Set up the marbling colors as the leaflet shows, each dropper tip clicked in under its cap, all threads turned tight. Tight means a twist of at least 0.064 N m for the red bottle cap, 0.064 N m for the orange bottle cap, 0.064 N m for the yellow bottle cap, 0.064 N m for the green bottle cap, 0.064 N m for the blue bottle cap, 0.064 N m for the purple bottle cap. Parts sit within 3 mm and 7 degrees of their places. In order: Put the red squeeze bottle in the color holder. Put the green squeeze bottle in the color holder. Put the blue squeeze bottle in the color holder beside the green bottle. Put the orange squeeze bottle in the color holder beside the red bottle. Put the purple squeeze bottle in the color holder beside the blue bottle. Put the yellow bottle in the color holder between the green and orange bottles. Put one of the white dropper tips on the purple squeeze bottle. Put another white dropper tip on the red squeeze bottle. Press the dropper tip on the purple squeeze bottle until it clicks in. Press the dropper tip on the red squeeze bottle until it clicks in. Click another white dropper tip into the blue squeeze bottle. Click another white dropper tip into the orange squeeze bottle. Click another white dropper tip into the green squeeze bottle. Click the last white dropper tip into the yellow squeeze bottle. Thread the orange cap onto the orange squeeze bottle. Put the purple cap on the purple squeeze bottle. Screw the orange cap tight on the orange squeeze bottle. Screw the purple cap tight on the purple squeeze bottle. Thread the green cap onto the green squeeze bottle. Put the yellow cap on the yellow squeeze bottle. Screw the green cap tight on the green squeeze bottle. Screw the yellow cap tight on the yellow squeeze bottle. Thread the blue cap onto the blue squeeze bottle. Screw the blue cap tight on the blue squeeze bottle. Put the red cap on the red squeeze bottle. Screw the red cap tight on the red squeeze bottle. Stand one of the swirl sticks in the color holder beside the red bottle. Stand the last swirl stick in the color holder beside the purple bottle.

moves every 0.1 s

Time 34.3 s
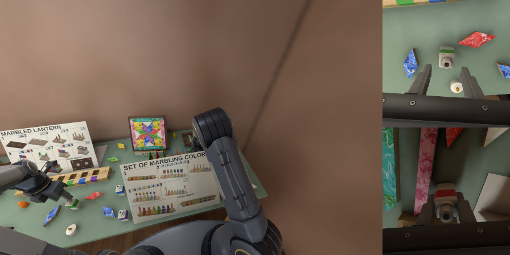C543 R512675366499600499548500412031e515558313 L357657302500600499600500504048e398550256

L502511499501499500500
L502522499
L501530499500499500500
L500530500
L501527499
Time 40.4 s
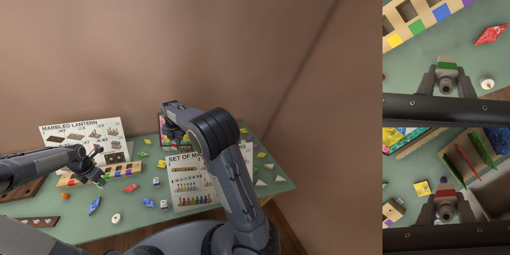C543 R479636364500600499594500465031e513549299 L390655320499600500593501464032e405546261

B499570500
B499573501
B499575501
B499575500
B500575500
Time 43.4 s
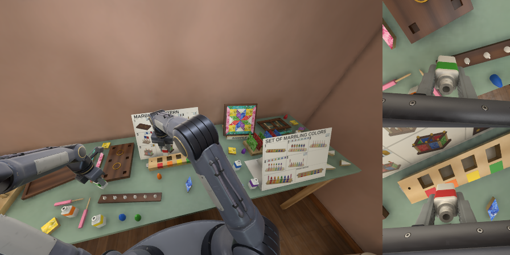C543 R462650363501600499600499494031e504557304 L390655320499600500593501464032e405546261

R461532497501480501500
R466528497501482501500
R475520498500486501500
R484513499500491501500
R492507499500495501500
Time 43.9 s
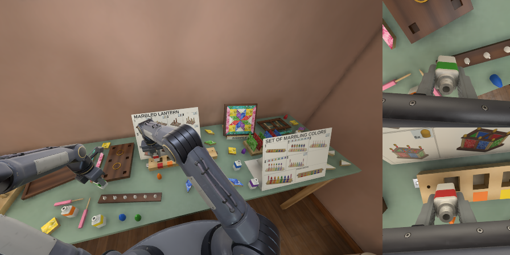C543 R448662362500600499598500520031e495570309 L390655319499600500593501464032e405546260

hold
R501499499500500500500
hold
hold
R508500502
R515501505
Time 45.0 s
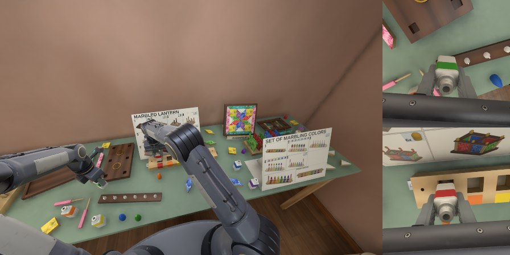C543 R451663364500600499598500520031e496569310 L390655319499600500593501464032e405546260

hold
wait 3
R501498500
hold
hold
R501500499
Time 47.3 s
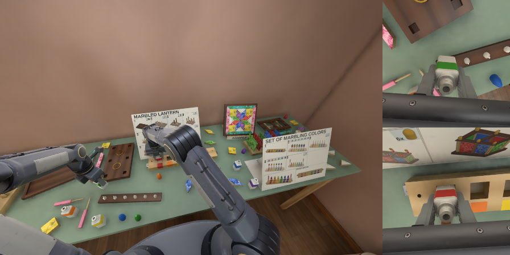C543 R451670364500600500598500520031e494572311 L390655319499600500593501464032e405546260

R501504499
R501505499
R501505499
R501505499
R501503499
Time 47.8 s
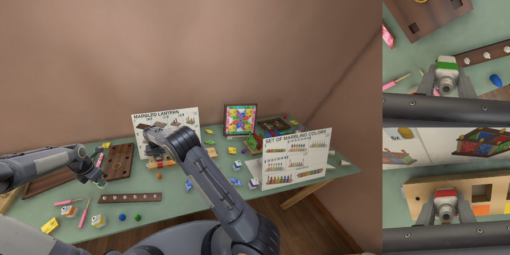C543 R451673364500600500598500520031e494574312 L390655319499600500593501464032e405546260

hold
hold
R501500499500500500516
hold
hold
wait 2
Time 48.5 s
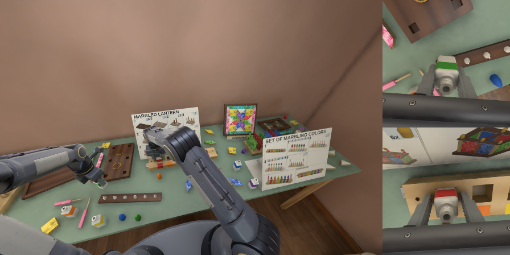C543 R451673364501600500598500520047e494574312 L390655319499600500593501464032e405546260

hold
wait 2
R501485499
R502471499 L503499500
R505460499 L514497505
R509459499 L527495511500502500500
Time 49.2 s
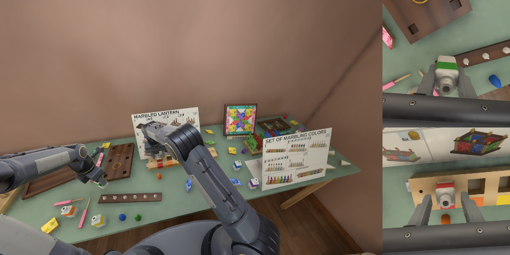C543 R452663364500600500598500520047e497569310 L392654320499600500593501465032e406546261

R515464498500502500500 L541493517500507500500
R523474498500505500500 L552491522500512500500
R537483496500511500500e517478490 L559489525500517500500
R551489495500517500500 L562488526500522500500
R560495493500521500500 L560488524500525500500
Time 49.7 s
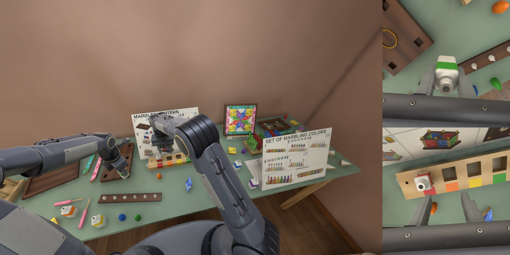C543 R466650362500600500600500506047e506556304 L418650332499600500582501443032e411546268

R567498492500524500500 L562488525500528499500
R567500492500524499500 L560490525500527499500
R567501493500525499500 L561492526501527500500
R568503493500526500500 L561496527501525500500
R567504492500525500500 L559501528500522500500
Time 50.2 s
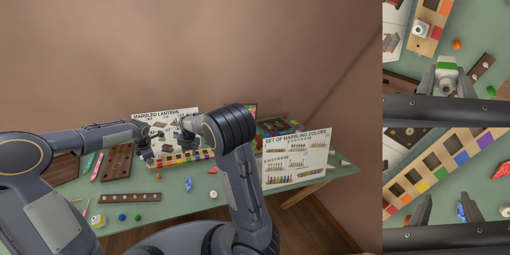C543 R497651359500600500594500466047e522545299 L447646344499600500549501413032e419550284

R568504492500526499500 L559507530500518499500
R566504493500525499500 L556512531501514499500
R568504493500526500500e521495500 L555517532501511500500
R567505493500526500500 L553520532501508500500
R565505493500526499500 L548523531501504500500
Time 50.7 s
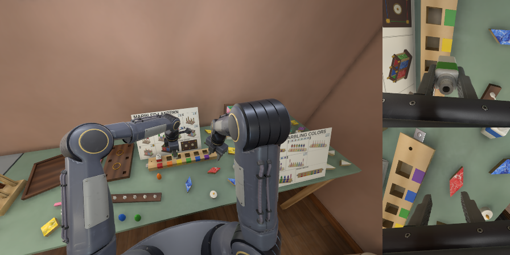C543 R536654355500600500565500424047e534541298 L479653362499600500522500402032e436563304

R565505494500526499500 L542524529
R564504495500526500500 L533520523
R558504496500523500500 L522514515501500499500
R543503498500518499500 L509506507
R530502500500514499500
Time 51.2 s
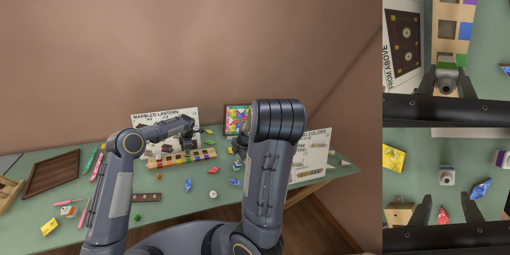C543 R566657353500600500527500404047e544543302 L494662373500600500520500402032e450576313

R515501500500508499500 L498499500
hold
R500499499
hold
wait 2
R498499499 L498499498
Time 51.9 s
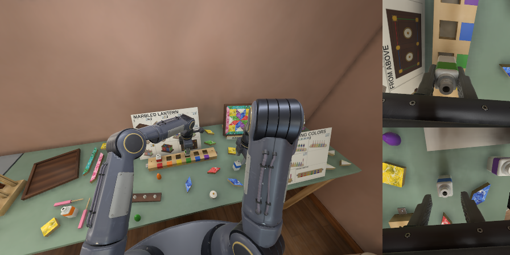C543 R571657354500600500520500402047e545544303 L494662373500600500520500402032e450576314

R497499499
L498499499
hold
hold
hold
L499500499
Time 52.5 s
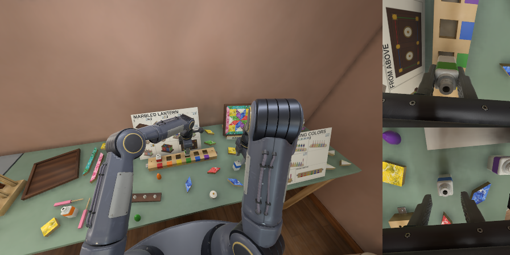C543 R570657354500600500520500402047e545544303 L494662373500600500520500402032e450576313

L499502500
L500504500
L500504500
L500504499
L499505499
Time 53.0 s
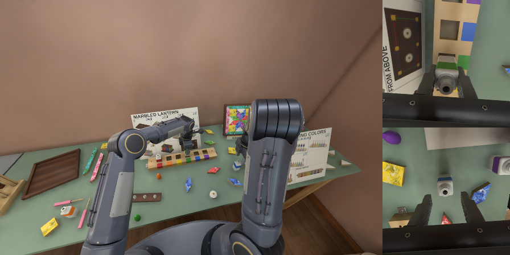C543 R570657354500600500520500402047e545544303 L494664373500600500520500402032e450577314

L499505498
L499505499
L499504499
L499504499
L499505498500500501500
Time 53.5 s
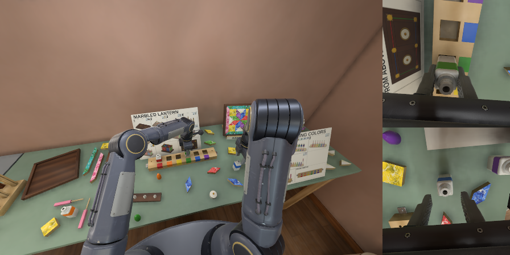C543 R570657354500600500520500402047e545544303 L494667373500600500520500402032e450579315

L499506498
L499504499
L499504499500500500500
L498504499
L499505499
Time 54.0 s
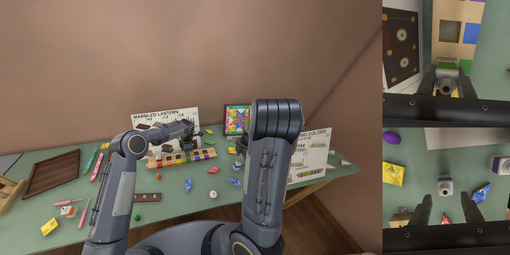C543 R570657354500600500520500402047e545544303 L494670373500600500521500402032e451580315

L499505499
L499505498
L499504498
L499504499
L498504499
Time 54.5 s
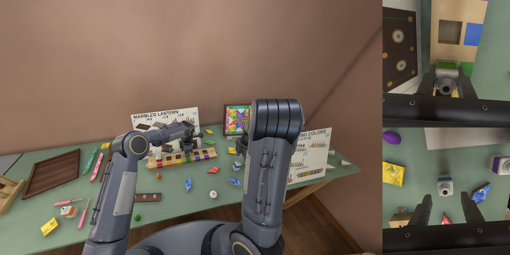C543 R570657354500600500520500402047e545544303 L494673373499600500521500402032e451581316

hold
hold
L499500499500500500516
hold
hold
hold
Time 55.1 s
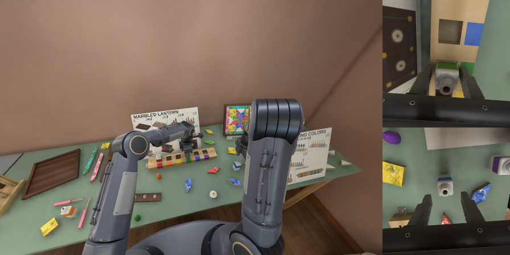C543 R570657354500600500520500402047e545544303 L494673373500600500521500402048e451582316

hold
hold
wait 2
R499510499
R499522500500501500500
R500531500
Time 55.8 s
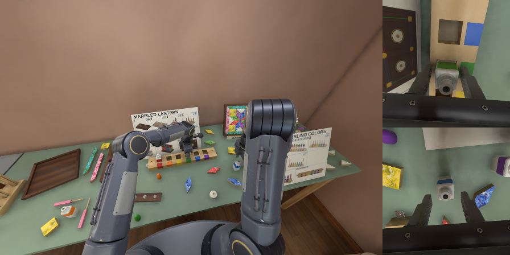C543 R570662354500600499520499402047e545546307 L494673373500600500521500402048e451582316

R500530500
R499527498
R499522498 L499499498
R499512498
R499503499
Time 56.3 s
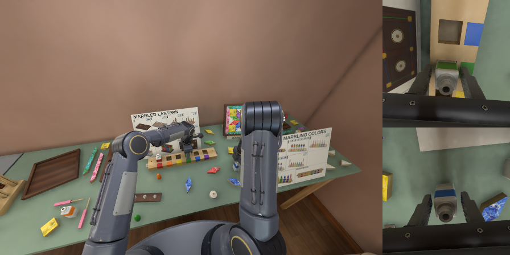C543 R570675354500600499519499402047e546552315 L494673373500600500520500402048e451582316

hold
R499499499501500500481
hold
R500499499500500500500
hold
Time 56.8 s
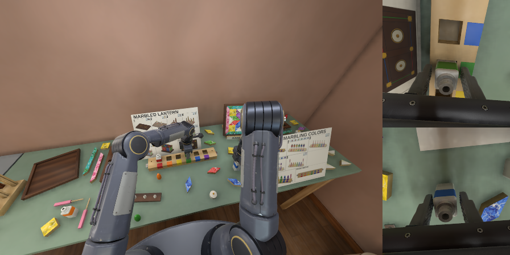C543 R570675354500600500519500402036e546552315 L494673373500600500521500402048e451582316

hold
hold
R499499499500500500494
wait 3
R497486500 L499486499
R492473501 L498473498
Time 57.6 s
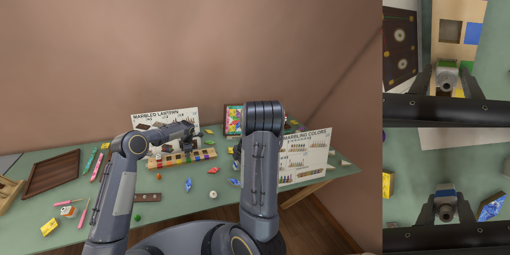C543 R570671354500600500519500402031e545551314 L494669373500600500521500402048e451581315

R479466506 L491466494
R465467511 L481470488
R452470516 L465477481e468476485
R446476518 L454484474
R441482519 L445488470
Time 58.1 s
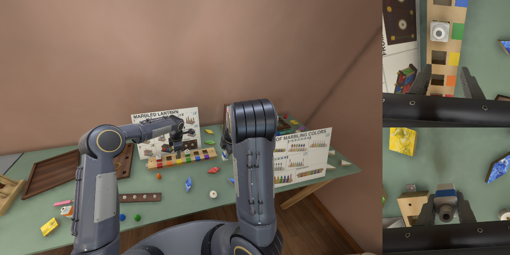C543 R548656362500600500519499402031e534546305 L478657365500600500520500402048e438568308

R439488519 L443488468500499500500
R440496519e465512505 L444490467500496500500
R439502520500499501500e464517509 L442491466499492501500
R445510518 L444494467499488501500
R451515517 L444496467499485500500
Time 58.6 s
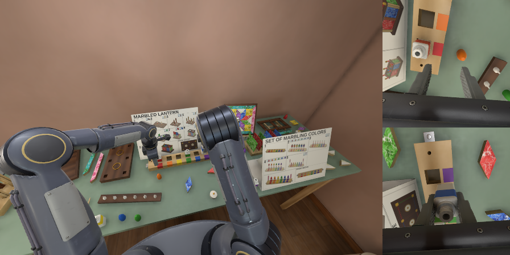C543 R520656372500600499520499402031e517553308 L452653350499600500531501405048e419555290

R464516513 L444497466500482500500
R476512509 L444498466500478500500
R489507504 L445498465500475500500
L445499465499474500500
L444501465499472500500
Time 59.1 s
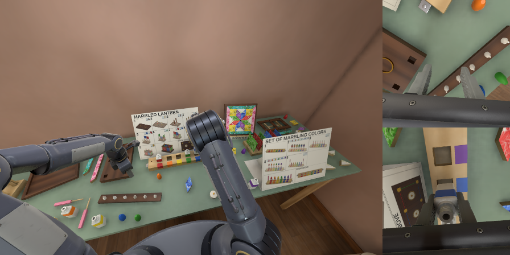C543 R509662376500600499520499402031e511559312 L422653332500600500566500425048e410547270

L446502466500471500500
R501499500 L445502465500470501500
L444501465500471501500
L444501465500472500500
L445501466500473500500
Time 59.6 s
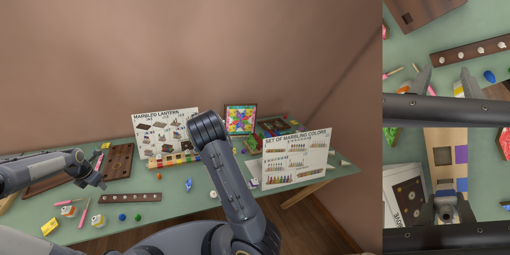C543 R509662376500600499520499402031e511559312 L390654313500600500596500473048e407544256

L445501466500474500500
L445501466499475500500
L447501468499478501500
L453501471500482501500
L462500476500487501500
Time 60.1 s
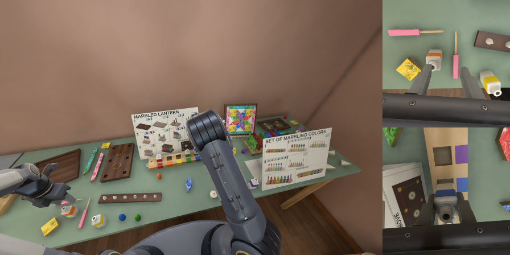C543 R509662376500600499520499402031e511559312 L362655297500600500599500513048e403545252

L475500484500492500500
L487499492500496500500
hold
hold
hold
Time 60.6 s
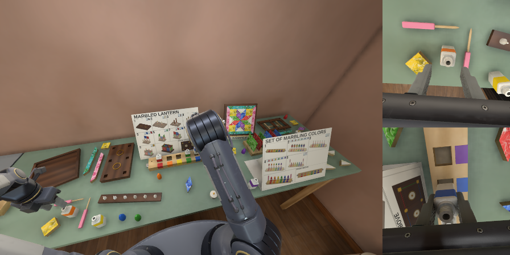C543 R509662376500600499520499402031e511559312 L357655294500600500598500518048e401546252

hold
hold
R502500499 L503499500
R503500499
hold
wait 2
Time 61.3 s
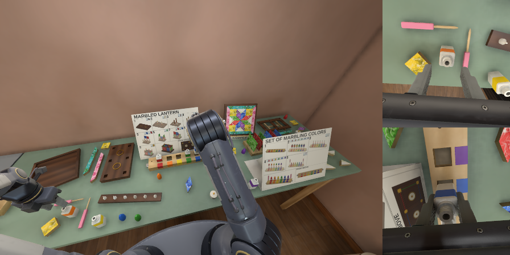C543 R509662376500600499520499402031e511559312 L357655294500600500598500518048e401546252

L502512499500501500500
L503526499
L503534499500501500500
L502533500
L501530499
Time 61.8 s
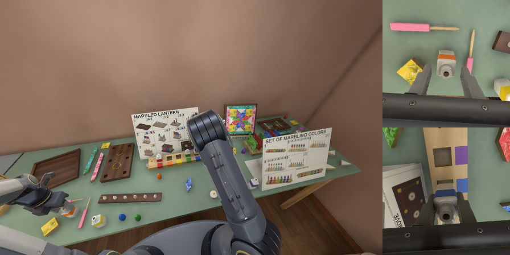C543 R510662376500600499520499402031e511559312 L358666294501600500599500516048e396551257

L501525499
L501514499
hold
hold
L501498499500500501481
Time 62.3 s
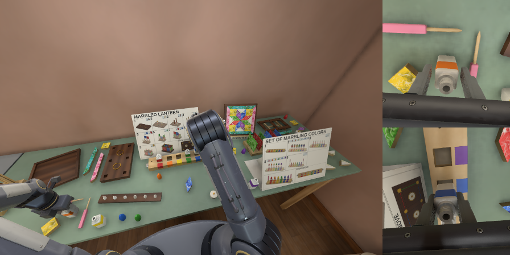C543 R510662376500600499520499402031e511559312 L358675294500600500599500516048e393554260

hold
hold
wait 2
L501499499500500500494
hold
hold
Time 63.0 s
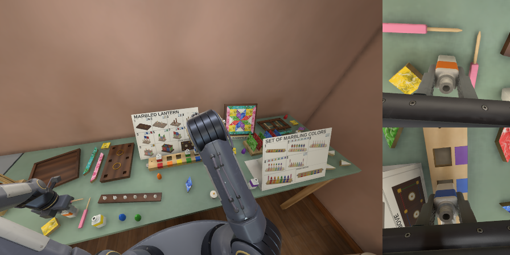C543 R510662376500600499520499402031e511559312 L358675294500600500599500516032e393554260

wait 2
R501500499
R501503500
R501505500
R501505499
R501504499501500500500
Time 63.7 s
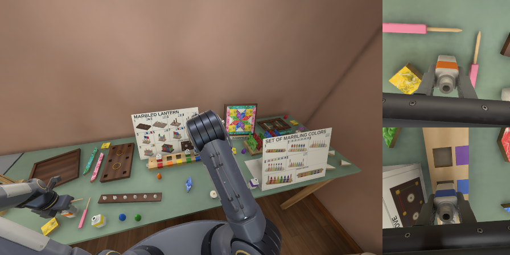C543 R509664376500600499520499402031e511560313 L358675294500600500599500516031e393554260

R501504499
R501504499
R501505499
R501505499
R501505500
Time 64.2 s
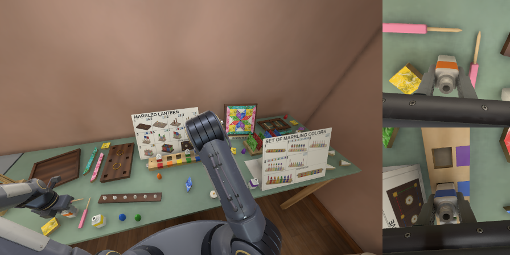C543 R509666376500600500520500402031e510561313 L358675294500600500599500516031e393554260

R501506499
R501507499500500500500
R501504499
R501504499
R501504499
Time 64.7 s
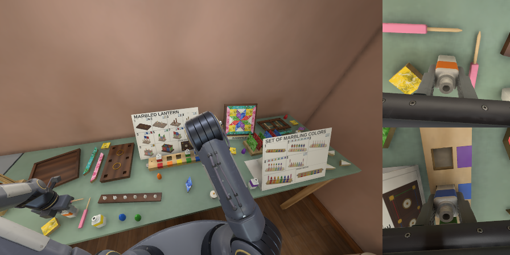C543 R509669376500600500520500402031e510562315 L358675294500600500599500516031e393554260

R501505499
R501505499
R501505499
R501504499
R501504499
